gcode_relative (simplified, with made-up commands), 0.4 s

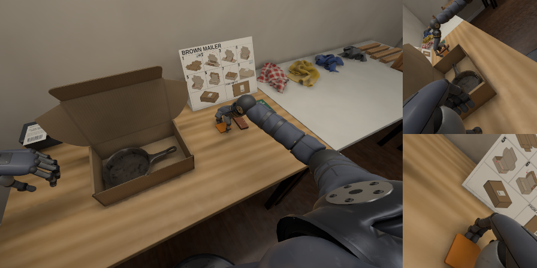R 599 -385 795, 0 -1 -100, 100 -1 0, 51, tips 14 11 124, 23 76 125, 6 77 125, -10 41 57, -22 41 51. L 497 262 943, 0 0 -100, 5 100 0, 33, tips 14 -23 124, 20 -71 125, 4 -71 125, -13 -72 122, -28 -74 109. Base. Head -26 48. Camera 120 -34 1380, 60 -29 -74, -44 -90 0

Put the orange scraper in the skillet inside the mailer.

T1 G91 G1 X0.1 Y-0.5 Z67.4 A0.0 B0.0 C0.0 S35.8
T1 M100 (ring) 0.4 1.6 -1.3
T2 G91 G1 X0.0 Y0.0 Z0.0 A0.0 B0.0 C0.0 S33.6
